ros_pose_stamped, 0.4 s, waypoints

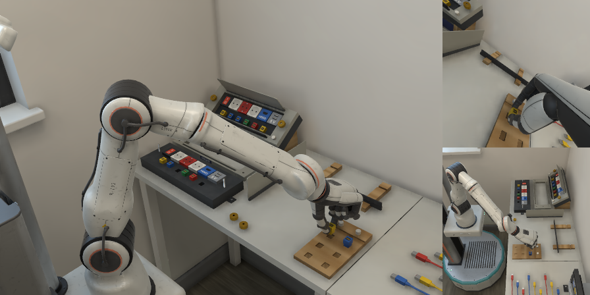R 568 -279 53, 7 0 -100, 100 -5 7, 3, tips 22 49 177, 23 85 178, 9 62 96, -14 57 86, -30 58 77. Base. Camera -303 -835 929, 57 64 -52, 71 -70 -8
pose: {position: {x: 0.5676, y: -0.2791, z: 0.0529}, orientation: {x: 0.724, y: 0.688, z: 0.026, w: 0.026}}
gripper: {position: 0.0027}
thumb: {thumb_x: 0.0216, thumb_y: 0.0492, thumb_z: 0.1766}
index: {index_x: 0.0229, index_y: 0.0848, index_z: 0.1780}
middle: {middle_x: 0.0092, middle_y: 0.0616, middle_z: 0.0963}
ring: {ring_x: -0.0136, ring_y: 0.0573, ring_z: 0.0857}
little: {little_x: -0.0298, little_y: 0.0576, little_z: 0.0769}
base: {forward: 0.0000, left: 0.0000, turn_left: 0.000}

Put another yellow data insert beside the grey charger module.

pose: {position: {x: 0.5394, y: -0.2139, z: 0.0850}, orientation: {x: 0.724, y: 0.689, z: 0.026, w: 0.025}}
gripper: {position: 0.0000}
thumb: {thumb_x: 0.0225, thumb_y: 0.0658, thumb_z: 0.1715}
index: {index_x: 0.0251, index_y: 0.0688, index_z: 0.1730}
middle: {middle_x: 0.0093, middle_y: 0.0618, middle_z: 0.0909}
ring: {ring_x: -0.0146, ring_y: 0.0587, ring_z: 0.0804}
little: {little_x: -0.0302, little_y: 0.0589, little_z: 0.0729}
